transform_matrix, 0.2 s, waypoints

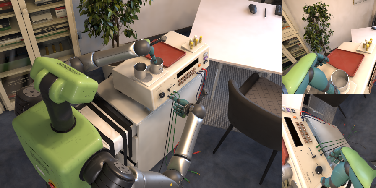R 657 -4 943, 1 98 -20, 53 -18 -83, 58, tips 15 11 124, 21 83 125, 4 83 125, -12 84 122, -27 86 109. L 705 198 1095, 40 -12 -91, -51 -85 -11, 91, tips 15 6 125, 21 -100 126, 4 -100 125, -12 -100 122, -27 -98 105. Camera -220 -577 2125, 50 45 -74, 69 -73 2
right matrix: 0.851 0.526 0.008 0.657 0.100 -0.177 0.979 -0.004 0.516 -0.832 -0.203 0.943; gripper: 0.058; thumb: 0.015 0.011 0.124; index: 0.021 0.083 0.125; middle: 0.004 0.083 0.125; ring: -0.012 0.084 0.122; little: -0.027 0.086 0.109
left matrix: 0.764 -0.507 0.400 0.705 -0.506 -0.855 -0.116 0.198 0.400 -0.114 -0.909 1.095; gripper: 0.091; thumb: 0.015 0.006 0.125; index: 0.021 -0.100 0.126; middle: 0.004 -0.100 0.125; ring: -0.012 -0.100 0.122; little: -0.027 -0.098 0.105

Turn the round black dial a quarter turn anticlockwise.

right matrix: 0.861 0.508 0.013 0.658 0.091 -0.179 0.980 0.011 0.500 -0.842 -0.201 0.934; index: 0.021 0.084 0.125; little: -0.028 0.087 0.110
left matrix: 0.769 -0.502 0.395 0.718 -0.508 -0.856 -0.097 0.191 0.387 -0.126 -0.914 1.088; middle: 0.004 -0.101 0.125
